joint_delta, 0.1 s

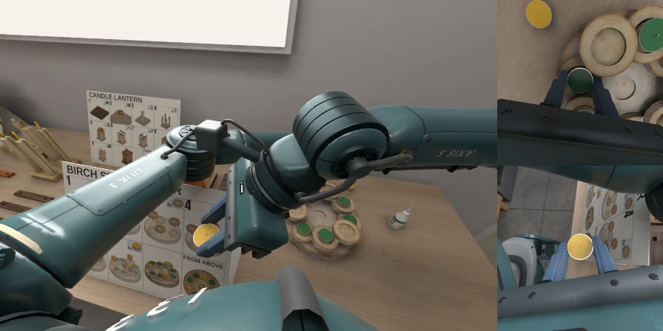R joints 96 20 -80 129 -82 56 6, 228 99 294, -17 62 -77, 97 26 0, 36. L joints 81 -7 -103 47 -85 60 -12, 557 -104 59, 11 -24 -96, -91 -42 0, 38. Torso joints 432. Base. Head 12 42. Camera 111 17 546, 72 15 -67, 20 -98 0

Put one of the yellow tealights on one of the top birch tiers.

R500500500500500500500489 L499500500501500499500512 B500500500
